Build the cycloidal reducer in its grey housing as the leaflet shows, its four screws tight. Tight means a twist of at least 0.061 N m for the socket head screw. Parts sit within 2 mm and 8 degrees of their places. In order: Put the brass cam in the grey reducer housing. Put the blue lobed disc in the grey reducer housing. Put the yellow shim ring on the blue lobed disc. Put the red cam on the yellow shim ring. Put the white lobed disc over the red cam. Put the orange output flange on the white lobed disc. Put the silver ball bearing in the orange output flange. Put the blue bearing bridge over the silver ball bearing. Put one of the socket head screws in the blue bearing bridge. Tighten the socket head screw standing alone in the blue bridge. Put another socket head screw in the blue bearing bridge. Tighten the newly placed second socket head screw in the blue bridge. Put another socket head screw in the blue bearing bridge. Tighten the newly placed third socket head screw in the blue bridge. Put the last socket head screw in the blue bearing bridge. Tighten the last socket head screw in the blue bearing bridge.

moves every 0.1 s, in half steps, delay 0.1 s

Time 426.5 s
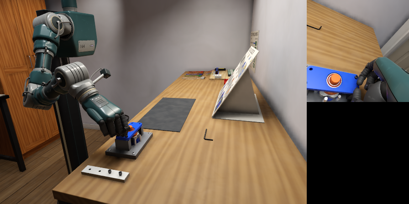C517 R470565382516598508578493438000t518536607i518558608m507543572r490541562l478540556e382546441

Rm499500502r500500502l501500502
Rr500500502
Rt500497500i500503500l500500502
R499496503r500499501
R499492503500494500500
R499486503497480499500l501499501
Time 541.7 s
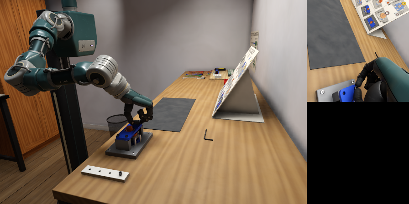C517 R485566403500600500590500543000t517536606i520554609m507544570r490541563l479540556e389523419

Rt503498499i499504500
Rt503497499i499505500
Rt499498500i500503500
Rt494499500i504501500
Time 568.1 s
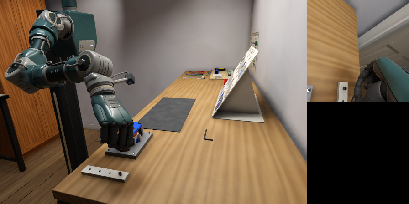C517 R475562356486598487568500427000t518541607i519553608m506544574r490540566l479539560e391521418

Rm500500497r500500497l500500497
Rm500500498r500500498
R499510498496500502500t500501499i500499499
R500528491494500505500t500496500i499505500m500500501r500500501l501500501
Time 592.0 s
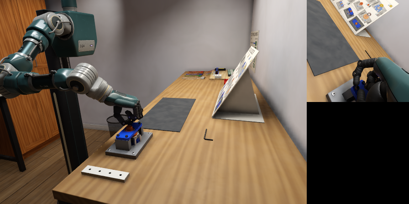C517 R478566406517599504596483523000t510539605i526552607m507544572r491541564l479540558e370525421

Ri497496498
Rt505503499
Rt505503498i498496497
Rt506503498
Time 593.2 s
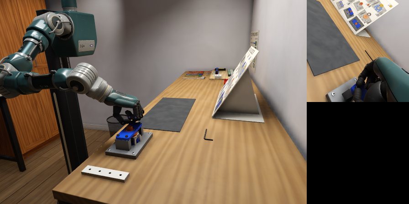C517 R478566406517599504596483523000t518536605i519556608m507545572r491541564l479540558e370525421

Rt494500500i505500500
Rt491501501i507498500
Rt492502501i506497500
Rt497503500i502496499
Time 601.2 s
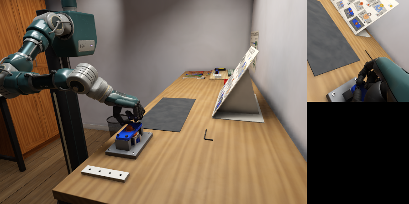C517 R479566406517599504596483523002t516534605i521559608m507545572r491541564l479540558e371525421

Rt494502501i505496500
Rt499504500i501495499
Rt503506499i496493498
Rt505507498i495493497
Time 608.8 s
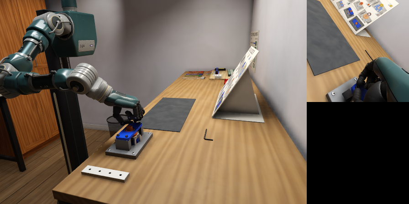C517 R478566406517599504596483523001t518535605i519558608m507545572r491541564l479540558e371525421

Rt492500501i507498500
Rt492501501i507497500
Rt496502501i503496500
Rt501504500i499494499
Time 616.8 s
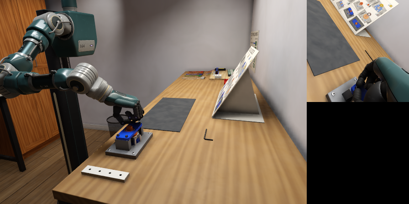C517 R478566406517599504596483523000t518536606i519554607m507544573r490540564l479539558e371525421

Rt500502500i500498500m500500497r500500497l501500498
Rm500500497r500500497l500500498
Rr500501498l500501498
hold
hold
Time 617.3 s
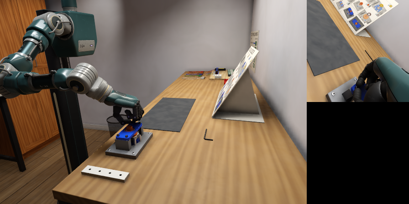C517 R478566406517598504596483523000t518536606i519555608m507544568r491541560l479540555e370525421

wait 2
Ri501497499m500500499
Rt501503499m500500498r499501499l500500499
Ri501496498m500501498r499501498
Rm500501498l500501498
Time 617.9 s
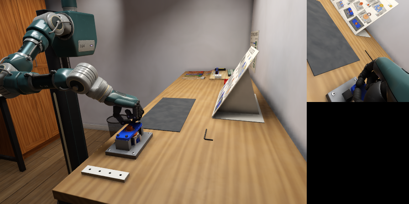C517 R478566406517599504596483523000t518536606i519554608m507544567r490541560l479540554e370525421

Ri500497498r500501498
Rm500500499
Rm500500499
Rr500500499
Rm500500499
Rl500500499
Rt501506498i501495498l500500501
Rt500501499i500500499m500500502r500500501
Rt500497500i500505500m500500503r500499502l501500502
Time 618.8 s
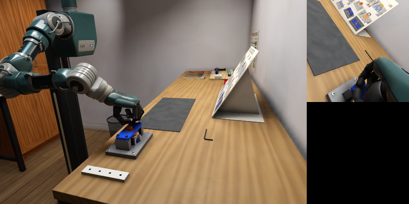C517 R478566406517599504596483523000t518537606i519554608m507545564r490542557l478541552e370525421

Rt499497500i501504500m500500503r500499503l501499502
Rt496498500i504502500m500500503
Rt493499500i507499500r500500502l500500502
Rt492501501i507497500m500500502r500500502
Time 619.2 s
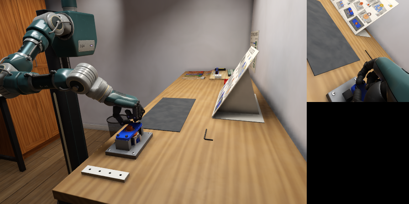C517 R478566406517599504596483523002t516535605i522558607m507544568r490541560l479540555e370525421

Rt495502501i503497500
Rt500504500i499495499m500500501l501500501
Rt504506499i496493498m500500501r500500501
Rt505507498i496493498
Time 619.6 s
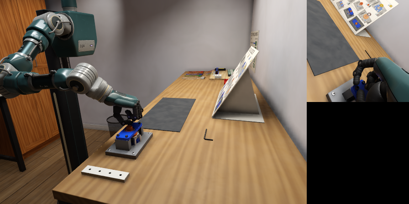C517 R478566406517599504596483523000t511538606i526553607m507544570r490541562l479541556e370525421

Rt505504499m500500501l500500501
hold
Rt505504498i497496497
Rr500500501
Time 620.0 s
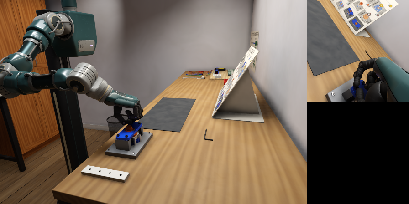C517 R478566406517598504596483523000t513539606i524552608m507544571r490541563l479541557e370525421

Rt505504497
Rt505504497i498495496
hold
Rt504505498i498495497m500500501
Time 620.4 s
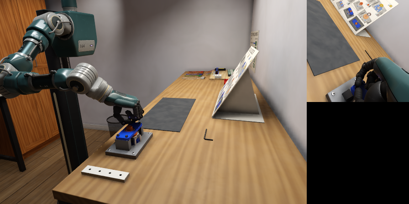C517 R478566406517599504596483523000t516538606i521554608m507544571r490541563l479541557e370525421

Rt504505497
Rt502498500i499502500
Rt502497500i500505500
Rt501497500
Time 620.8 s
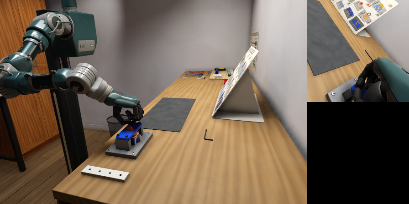C517 R478566406517598504596483523000t518536606i519555608m507544572r490541563l479541557e370525421

Rt497498500i502503500
Rt494499500i506500500
Rt491500501i507497500
Rt493502501i505496500
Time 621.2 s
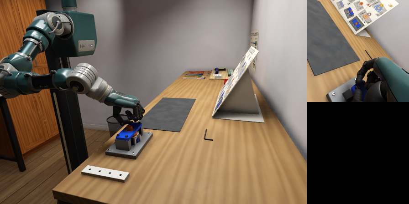C517 R478566406517599504596483523002t515534605i523559608m507544572r490541563l479541557e370525421

Rt497503500i501495499
Rt503506499i498494498
Rt505507498i496493497
Rt505505499
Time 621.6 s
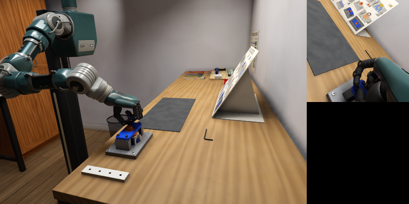C517 R478566406517599504596483523000t512539605i525552607m507544572r490541563l479541557e370525421

hold
Rt505504498
Ri497496497
Rt505504498i496496497
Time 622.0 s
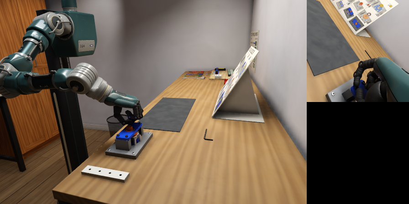C517 R478566406517598504596483523000t513539606i524553608m507544572r490541563l479541557e370525421

Rt505504497
Rt505504497i498495497
hold
Rt504505497
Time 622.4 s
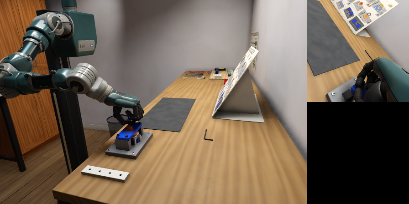C517 R478566406517598504596483523000t517537606i520554608m507544572r490541563l479541557e370525421

Rt502499500i499501500
Rt502497500i499504500
Rt502497500i499505500
Rt500497500i501503500
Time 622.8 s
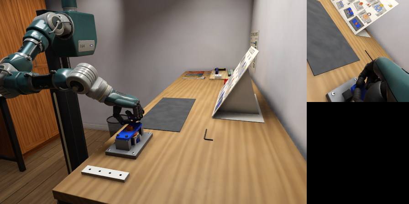C517 R478566406517599504596483523000t518536606i519557608m507544572r490541563l479541557e370525421

Rt495499500i504501500
Rt492500501i507498500
Rt492501501i507497500
Rt495502500i503496499
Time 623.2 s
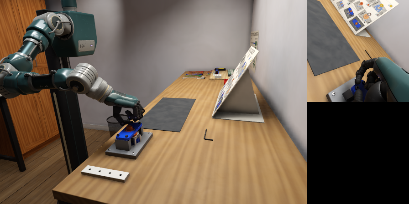C517 R478566406517599504596483523001t513535606i525558608m507544572r490541563l479541557e370525421

Rt500505499i499495498
Rt504507499i496493498
Rt505507499i496493498
Rt505504499i497495498
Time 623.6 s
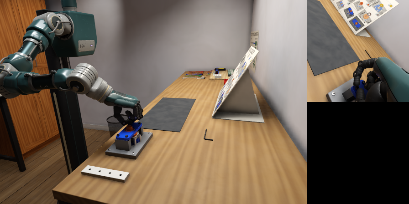C517 R478566406517599504596483523000t512539606i525552607m507544572r490541563l479541557e370525421

hold
Rt505504498i497496497
Rt505504497
Rt505504497i497495497
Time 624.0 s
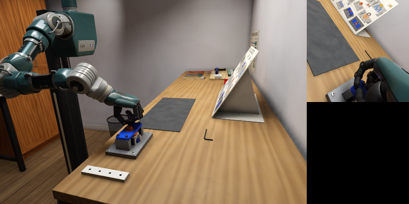C517 R478566406517598504596483523000t514538606i523553608m507544572r490541563l479541557e370525421

Rt505504497i498495497
Rt505505497
R499500503
Ri500495497
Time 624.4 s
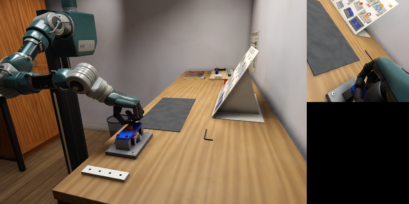C517 R478566406517598504596483523000t517537606i520554608m507544572r490541563l479541557e370525421

Rt502498500i499503500
Rt502497500i498505500
Rt501496500i499505500
Rt498497500i503502500
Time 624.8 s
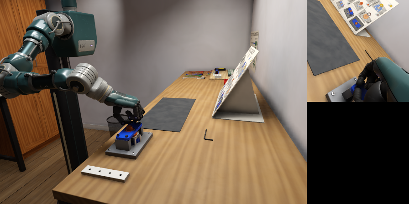C517 R479566406517599504596483523000t517536606i518557608m507544572r490541563l479541557e371525421

Rt495498500i507499500
Rt493500500i508497500
Rt494501500i505496499
Rt497503500i500495499
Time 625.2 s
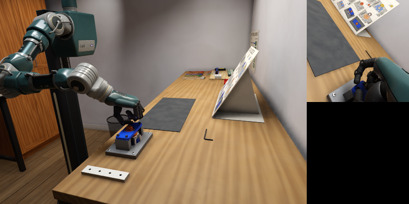C517 R478566406516599504596483524000t513536605i526557608m507544572r490541563l479541557e371525421

Rt501506499i496494498
Rt504507499i495493498
Rt505504499
Ri498495498
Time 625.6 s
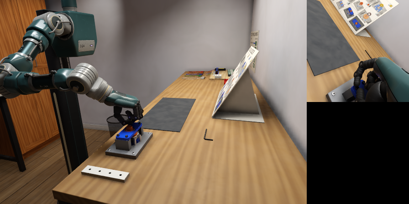C517 R478566406517599504596483523000t512539606i524553608m507544572r490541563l479541557e371525421

Rt505504498
Rt505504498i498496497
Rt505504498i497496497
Rt506504498
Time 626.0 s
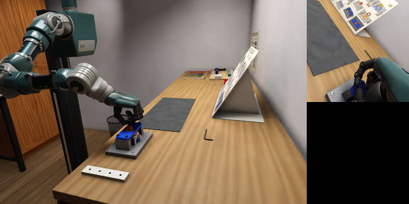C517 R479566405517598504596483523000t513539606i523553608m507544572r490541563l479541557e371525421

Rt506504497i498495497
hold
hold
Rt503498500i499502500
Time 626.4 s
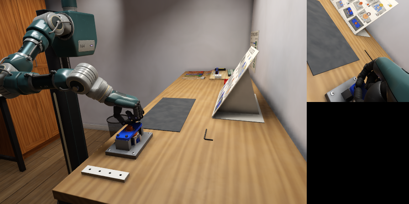C517 R479566405517598504596483523000t516538606i520554608m507544572r490541563l479541557e371525421

Rt503497500i499505500
Rt503496500i499505500
Rt500497500i501503500
Rt497498500i505500500
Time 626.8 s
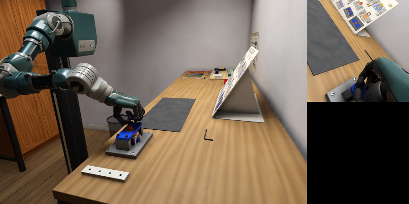C517 R479566405517599504596483523000t517536606i519558608m507544572r490541563l479541557e371525421

Rt494499500i508498500
Rt493500500i506497500
Rt496502500i502496499
Rt501504500i498494499
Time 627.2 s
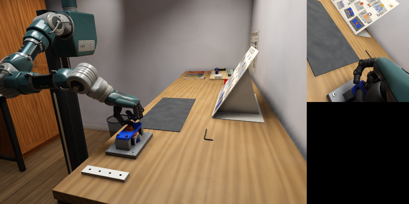C517 R478566406517599504596483523000t510536605i527556608m507544572r490541563l479541557e371525421

Rt505507499i496493498
Rt505505499i496494498
Rt504504499
Rt504504498
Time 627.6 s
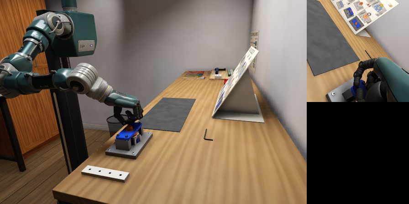C517 R478566406517599504596483523000t512539606i524553608m507544572r490541563l479541557e371525421

Rt505504498i498496497
Ri497496497
Rt506504498
Rt506504497
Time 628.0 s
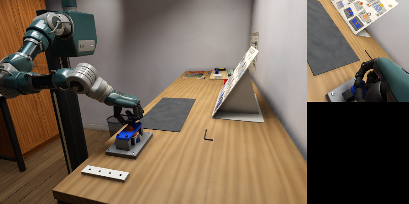C517 R478566406517598504596483523000t514538606i521554608m507544572r490541563l479541557e371525421

Ri499495497
hold
Rt503499500i499501500
Rt503497500i499503500
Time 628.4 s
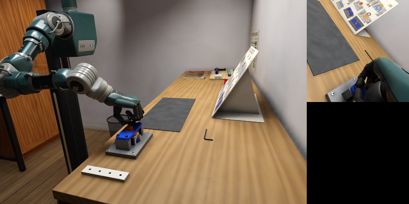C517 R479566405517599504596483523000t516537606i519554608m507544572r490541563l479541557e371525421

Rt503497500i499505500
Rt501497500i500504500
Rt498498500i504502500
Rt495499500i507499500
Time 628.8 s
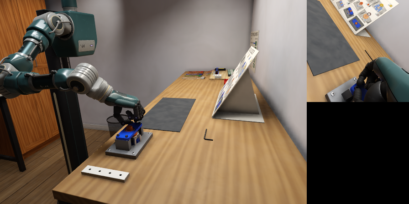C517 R479566406517599504596483523001t516536606i519559608m507544572r490541563l479541557e371525421

Rt493500500i507497499
R498498501t495501500i504496499
Rt498503500i500495499
Rt503506499i497493498
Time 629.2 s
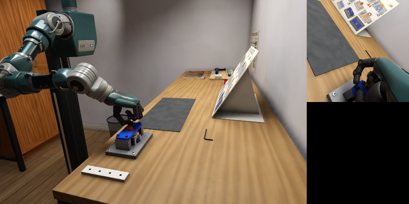C517 R478566406517599504596483523000t511536605i527555607m507544572r490541563l479541557e370525421

Rt505507499i496493498
Rt504504499i496495498
Rt504504498
Rt505504498
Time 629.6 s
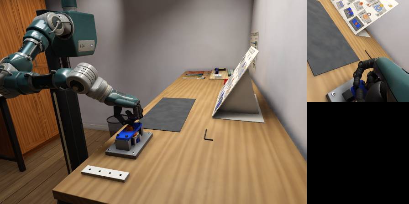C517 R478566406517599504596483523000t512539606i524553608m507544572r490541563l479541557e370525421

Rt505504497
Rt505505497i497496497
Rt505505497
Rt505505497
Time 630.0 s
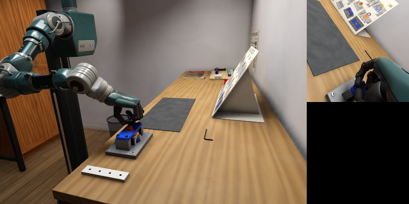C517 R479566406517599504596483523000t515537606i521553608m507544572r490541563l479541557e371525421

Rt505505497
hold
Rt503498499i499502500
Rt503497499i499505500
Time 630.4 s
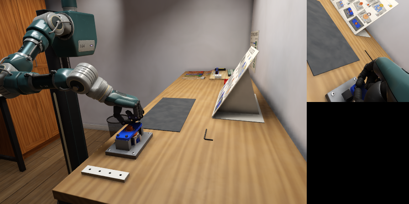C517 R479566406517599504596483523000t516537606i520554607m507544572r490541563l479541557e371525421

R497498504
Rt499497500i502503500
Rt496498500i506500500
Rt493500500i507498500
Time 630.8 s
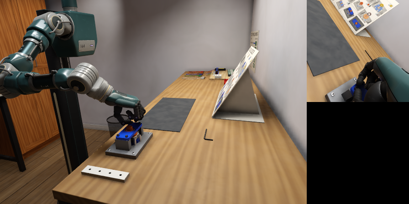C517 R479566406517599504596483524001t516535606i520559607m507544572r490541563l479541557e371525421

Rt494501500i505497500
Rt497502500i502496500
Rt501505499i498494499
Rt505507498i496492497
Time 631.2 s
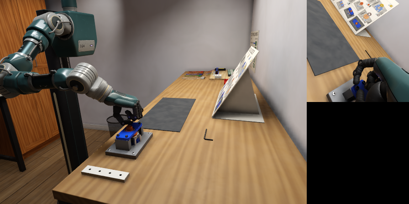C517 R478566406517599504596483523000t511537606i526555607m507544572r490541563l479541557e370525421

Rt505505499
Ri496495497
hold
Rt505505497
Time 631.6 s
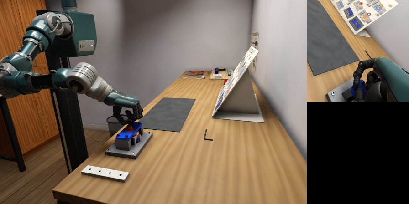C517 R478566406517599504596483523000t513538607i524553608m507544572r490541563l479541557e370525421

Rt505505497
Rt505505497i498495497
Rt505505497i497495497
hold
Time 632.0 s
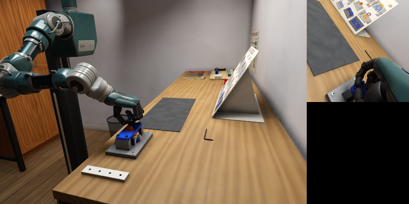C517 R478566406517598504596483523000t516538606i521554608m507544572r490541563l479541557e371525421

Rt504505497
Rt502499500i500501500
Rt502498499i500504500
Rt501497499i499505500
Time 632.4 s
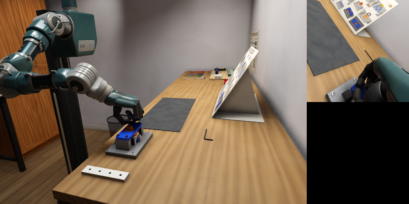C517 R478566406517598504596483523000t518536607i519554608m507544572r490541563l479541557e370525421

Rt499497499i501504500
Rt496498500i504501500
Rt492500501i507498500
Rt492501501i507497500
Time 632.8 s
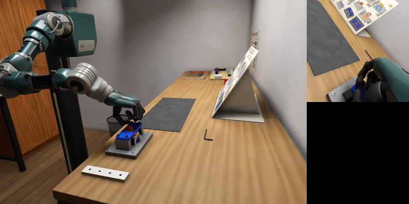C517 R478566406517599504596483523003t515534606i522559608m507544572r490541563l479541557e370525421

Rt496503500i504496499
Rt501505499i499495499
Rt505507498i496493498
Rt505507498i495493498
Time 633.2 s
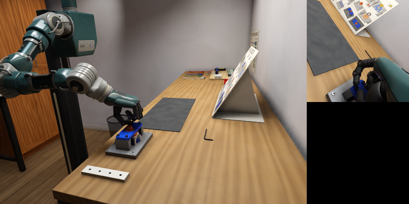C517 R478566406517599504596483523000t511538605i526553607m507544572r490541563l479541557e370525421

Rt505505499i497495498
hold
Rt506505497i498495497
Rt506505497
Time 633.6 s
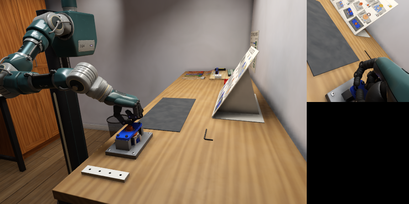C517 R478566406517598504596483523000t512538607i524553608m507544572r490541563l479541557e370525421

Rt507505497i497495497
Ri497495497
Rt506506496
hold
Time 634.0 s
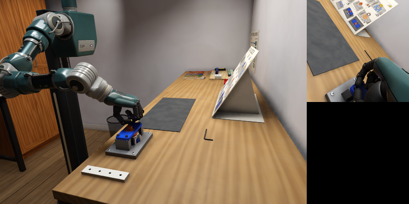C517 R478566405517598504596483523000t516536607i520554608m507544572r490541563l479541557e371525421

Ri500495497
Rt501499499i499503499
Rt502497499i499505500
Rt501497499i500505500
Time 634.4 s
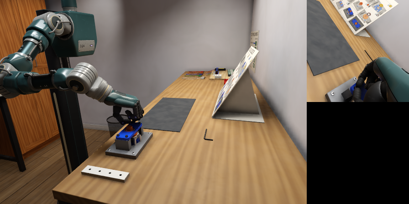C517 R478566406517599504596483523000t518536606i519555607m507544572r490541563l479541557e370525421

R499496503t497498500i503503500
Rt492500501i506499500
Rt491501501i507497500
Rt494502500i505496500
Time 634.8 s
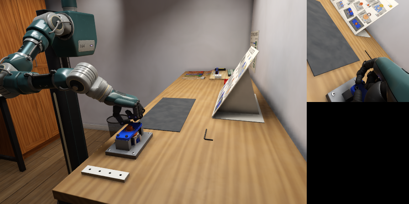C517 R478566406517599504596483523002t513534606i524558608m507544572r490541563l479541557e370525421

Rt499504499i501495499
Rt504507498i497494498
Rt505508498i495493497
Rt505505499
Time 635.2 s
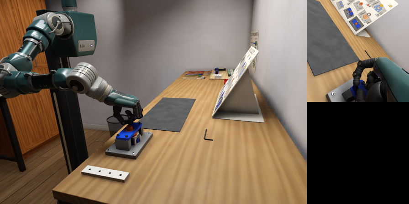C517 R478566406517599504596483523000t511538605i525553607m507544572r490541563l479541557e370525421

Ri497495498
Rt505505498
hold
Rt505505497i498495496
